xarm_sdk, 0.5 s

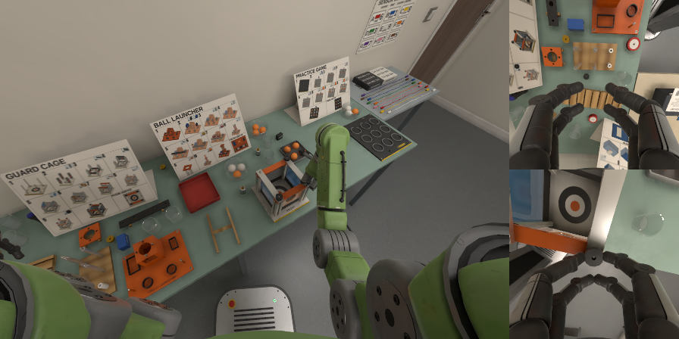R 502 -257 172, 0 -1 -100, 67 -74 0, 22, tips 18 -19 147, 18 19 147, -18 6 143, -18 -7 143. L 232 617 284, 0 -1 -100, -89 -46 0, 30, tips 18 23 146, 18 -23 147, -18 -23 147, -18 23 146. Base. Camera 105 -3 838, 58 -4 -81, -6 -100 0
right.set_servo_cartesian([501.9, -257.4, 172.3, 179.7, 0.1, 42.2])
right.set_gripper_position(148)
right.move_thumb(18.2, -18.8, 146.7)
right.move_index(18.4, 19.1, 147.1)
right.move_middle(-18.4, 6.2, 143.0)
right.move_ring(-18.4, -7.2, 142.9)
left.set_servo_cartesian([232.1, 617.3, 284.1, 179.9, -0.3, -62.7])
left.set_gripper_position(205)
left.move_thumb(18.3, 23.2, 146.2)
left.move_index(18.4, -23.3, 146.7)
left.move_middle(-18.4, -23.3, 146.6)
left.move_ring(-18.4, 23.1, 146.4)
base.move(0.0, 0.0, 0.0)

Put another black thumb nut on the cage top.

right.set_servo_cartesian([513.1, -263.7, 171.8, 179.9, 0.2, 82.6])
right.set_gripper_position(234)
right.move_thumb(18.3, -25.6, 146.9)
right.move_index(18.4, 25.7, 146.7)
right.move_middle(-18.4, 17.8, 144.5)
right.move_ring(-18.4, -18.0, 144.4)
left.set_servo_cartesian([232.0, 617.1, 284.2, 179.9, -0.3, -62.7])
left.set_gripper_position(206)
left.move_thumb(18.3, 23.2, 146.1)
left.move_index(18.4, -23.4, 146.7)
left.move_middle(-18.4, -22.7, 146.5)
left.move_ring(-18.4, 23.2, 146.4)
base.move(0.1, -0.1, 0.0)
